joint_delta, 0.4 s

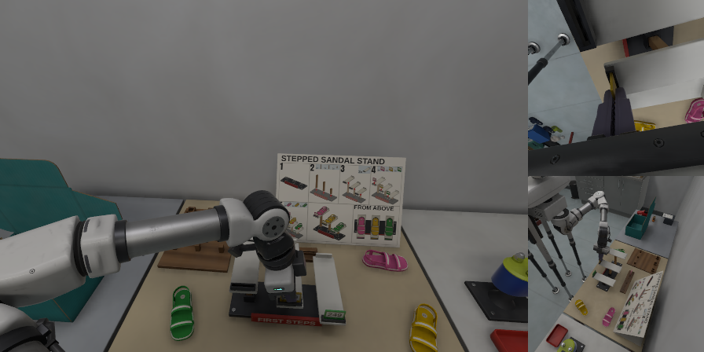R joints -71 104 86 137 70 70 -151, 559 -50 176, -2 -25 -97, 100 -6 0, 2. Torso joints 661. Base. Camera 258 2 672, 83 1 -56, 2 -100 0

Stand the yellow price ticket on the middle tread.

R500498499493495503507498
